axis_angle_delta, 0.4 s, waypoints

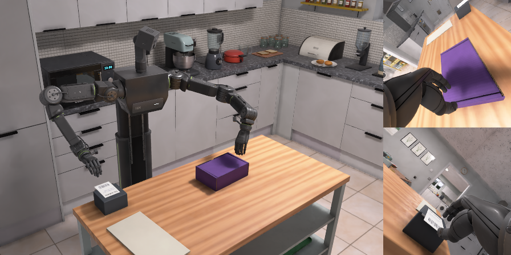R 405 -413 113, 68 7 -73, 73 7 68, 24, tips 13 21 104, 18 57 105, 3 58 105, -11 58 102, -23 60 92. L 603 294 135, -7 12 -99, -50 86 14, 30, tips 12 -18 105, 18 -61 106, 4 -61 106, -11 -61 102, -23 -63 92. Base. Camera 1979 -893 1107, -76 49 -42, 54 84 1

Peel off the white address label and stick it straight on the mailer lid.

right position: 3.1 0.1 -3.3; rotation: 0.10 -1.00 0.01 14.1; gripper: 2.4; thumb: 0.0 0.0 0.0; index: 0.0 0.0 0.0; middle: 0.0 0.0 0.0; ring: 0.0 0.1 0.0; little: 0.0 0.1 0.0
left position: 0.0 -0.1 0.0; rotation: 0.94 -0.33 0.09 0.1; gripper: 3.0; thumb: 0.0 0.0 0.0; index: 0.0 0.1 0.0; ring: 0.0 0.0 0.0; little: 0.0 0.0 0.0
base: 0.0 0.0 0.0
